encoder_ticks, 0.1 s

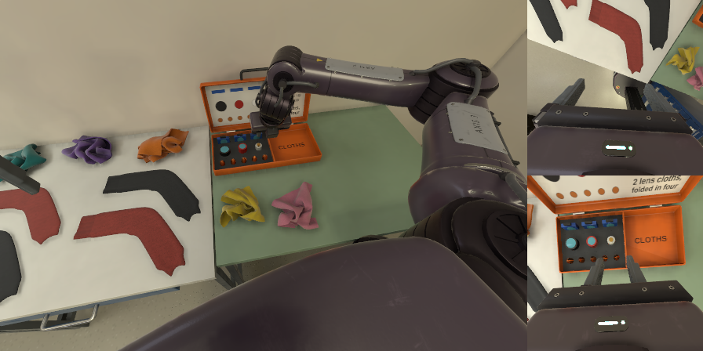R joints 89 54 -90 105 -76 -28 -27, 571 -260 180, 48 -13 -87, -26 -97 0, 41. L joints 164 40 -147 109 -78 47 -42, 428 280 377, 0 0 -100, 2 -100 0, 110. Torso joints 739. Base. Head -26 54. Camera 121 -32 640, 52 -25 -81, -43 -90 0
3065,2664,1024,3246,1180,1734,1737,41,3915,2502,380,3292,1162,2586,1572,110,739,0,0,2048,1755,2667

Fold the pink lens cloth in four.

3065,2664,1024,3246,1180,1734,1737,41,3915,2502,380,3292,1162,2586,1572,110,739,0,0,2046,1755,2666
